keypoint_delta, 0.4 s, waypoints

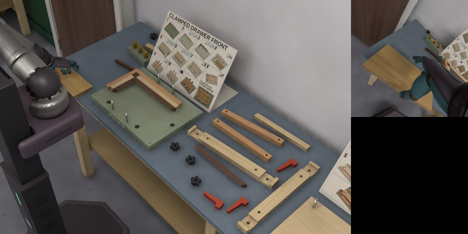R -532 1401 1659, 0 100 0, 69 0 72, 96, tips 15 3 124, 25 131 110, 4 128 118, -10 40 66, -21 39 59. Base. Camera 1440, 0 71 70, 100 0 0

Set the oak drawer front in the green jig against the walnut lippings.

R505524504499501500500500500t500500500i500508492m500507499r500500500l500500499 B500500500
